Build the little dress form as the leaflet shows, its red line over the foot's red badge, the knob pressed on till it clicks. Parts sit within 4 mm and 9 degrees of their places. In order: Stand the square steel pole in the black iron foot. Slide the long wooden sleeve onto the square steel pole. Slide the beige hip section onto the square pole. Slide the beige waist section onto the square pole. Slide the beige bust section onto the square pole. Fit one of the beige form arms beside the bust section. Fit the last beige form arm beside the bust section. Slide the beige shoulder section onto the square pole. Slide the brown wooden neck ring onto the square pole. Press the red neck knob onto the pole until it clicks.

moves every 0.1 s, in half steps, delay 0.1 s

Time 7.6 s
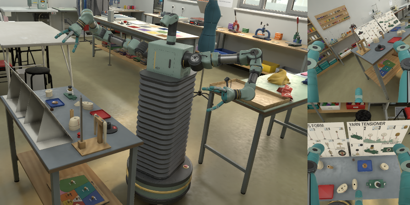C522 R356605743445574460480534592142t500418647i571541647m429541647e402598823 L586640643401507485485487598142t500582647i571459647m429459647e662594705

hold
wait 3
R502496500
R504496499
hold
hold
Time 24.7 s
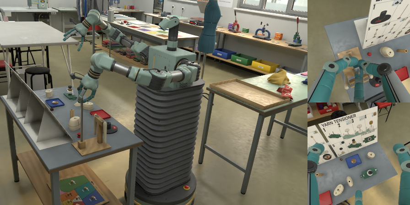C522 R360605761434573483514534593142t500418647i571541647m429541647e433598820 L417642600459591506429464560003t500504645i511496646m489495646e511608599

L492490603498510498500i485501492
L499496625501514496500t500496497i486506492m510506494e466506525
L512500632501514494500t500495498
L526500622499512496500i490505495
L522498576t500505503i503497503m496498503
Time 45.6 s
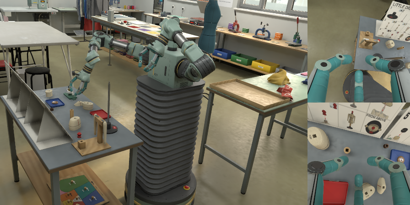C522 R386674695458589482464503593039t500468646i522513646m478513646e409599775 L495598615450582472414458528032t500524646i521488646m479488646e564583587

R516554463507488497500t500513496i487493494m513493494 L502458433495488513500
R511536478504492499500t500501500i500501500m500501500 L501470457496492509500
Ri507504502m493504502 L500484482497496505500
R502504498t500494503 L501492494
R502498502498500500500
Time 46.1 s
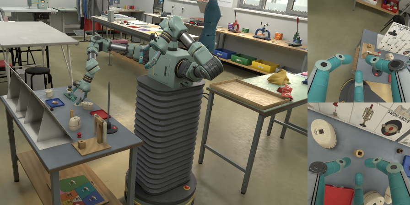C522 R389684688461591482457499590035t500472646i521512645m479512645e407605764 L495591602446577466416451523032t500524646i521488646m479488646e573584587

hold
R502496502
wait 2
L501498504
R500496502 L501498506
hold
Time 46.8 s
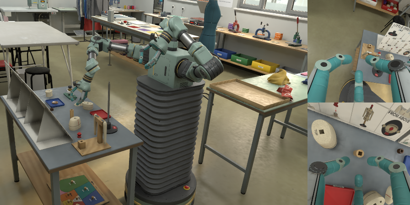C522 R389684688462591482457500590041t500471647i524514646m476514646e407605765 L495591602446576465416451523032t500524646i521488646m479488646e573585587

hold
hold
R496510499
R488524497500502500500
R483538494
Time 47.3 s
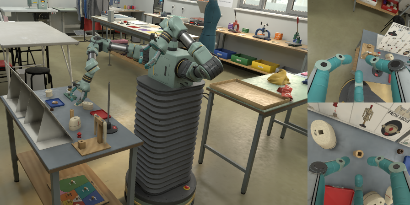C522 R388685688462591482457500590041t500471647i524514646m476514646e407606765 L495591603446576465416451523032t500524646i521488646m479488646e573584587

R479546493500502500500e497526477
R481544494500502500500
R483540494
R487530495
R491526496
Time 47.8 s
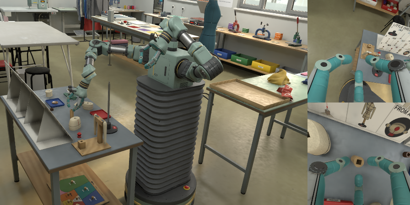C522 R383696686462591483459500591041t500471647i524514646m476514646e406611761 L495591603446577465416451523032t500524646i521488646m479488646e573585587

R492520498
R494518499
hold
R500502500
hold
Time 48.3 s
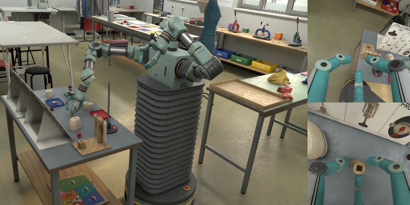C522 R381700685462591483459500591041t500471647i524514646m476514646e406615759 L495591603446577465416451523032t500524646i521488646m479488646e573584587

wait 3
R502498502
hold
hold
R502498502t500506500i496498501m504498501
hold
Rt500506500i496498500m504498500
Rt500506500i495497500m505497500
Rt500505500i495497500m505497500
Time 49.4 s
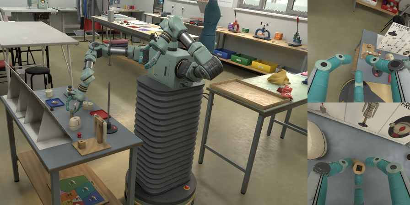C522 R381700685461591483459500591031t500477647i521512647m479512647e406615759 L495591603446577465416451523032t500524646i521488646m479488646e573584587

Rt500506500i495497500m505497500
Rt500506500i495497500m505497500
Rt500502499i497498498m503498498
Rt500504497i493496496m507496496
hold
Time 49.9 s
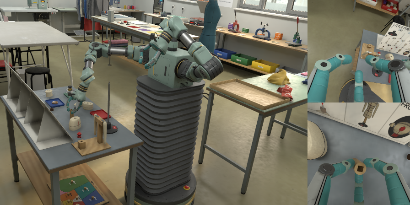C522 R381700685461591483459500591022t500482648i517510648m483510648e406615759 L495591603446576465416451523032t500524646i521488646m479488646e573584587

Rm506497497
Rt500505498i496497498m505497498
hold
hold
R502478500
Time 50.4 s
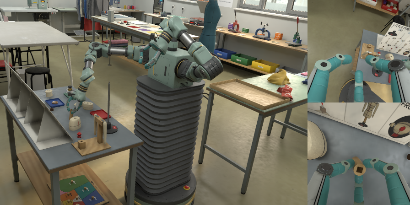C522 R381700685461591483459500591021t500482646i516509646m484509647e406615759 L495591603446577465416451523032t500524646i521488646m479488646e573584587

R504458501500498500500
R519432498500490500500
R538416494500478500500
R556402488500468500500
R565396485500460500500
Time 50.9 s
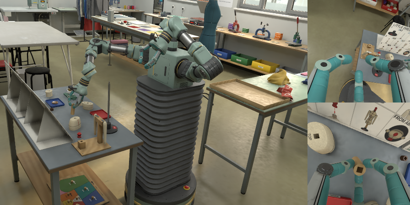C522 R386688684463591479451500587021t500482646i516509646m484509647e407609761 L495591603446577465416451523032t500524646i521488646m479488646e573584587

R569392484500456500500
R569392484500456500500
R569390484500456498500
R567390484500456498500e518436512
R567390484500454498500
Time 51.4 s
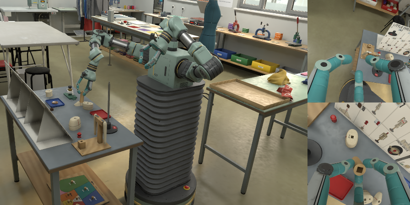C522 R401663680472591468424500565021t500482646i516509646m484509647e409594767 L495591603446577465416451523032t500524646i521488646m479488646e573584587

R567392484500454500500
R567392484500454500500
R569392484500456500500
R573394483500456498500
R576398480500456498500
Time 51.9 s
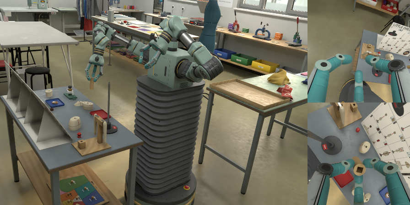C522 R417638676485590460406500534021t500482646i516509646m484509647e414581769 L495591603446577465416451523032t500524646i521488646m479488646e573585587

R582404479500456500500m505496497
R587414478500456500500
R589432478500458500500
R584452480500464498500
R567474484500474498500
